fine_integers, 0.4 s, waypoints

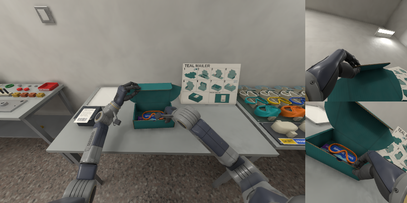R 528 -96 69, 17 14 -98, 99 1 17, 0, tips 14 42 124, 22 54 125, 4 54 125, -10 43 56, -22 42 51. L 628 58 222, 58 -82 -6, -12 -1 -99, 0, tips 18 -43 123, 23 -55 126, 3 -57 126, -10 -43 56, -22 -42 51. Base. Head -2 38. Camera 118 -4 539, 78 -3 -62, -4 -100 0
52780,-9635,6929,21705,22148,3436,0,1417,4158,12405,2213,5370,12525,438,5356,12502,-993,4299,5614,-2204,4232,5085,62765,5768,22174,-7270,19314,-18828,0,1789,-4279,12334,2311,-5491,12575,338,-5712,12550,-1013,-4265,5569,-2179,-4186,5115,0,0,0,-394,6719

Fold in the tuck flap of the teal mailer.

52822,-9689,6823,21719,22128,3407,0,1426,4049,12409,2243,5578,12526,461,5553,12511,-1004,4323,5611,-2141,4147,5151,62967,5829,21731,-7423,19400,-18830,91,1850,-4069,12342,2332,-5606,12580,349,-5849,12560,-1051,-4216,5623,-2105,-4097,5181,26,23,2,-391,6720
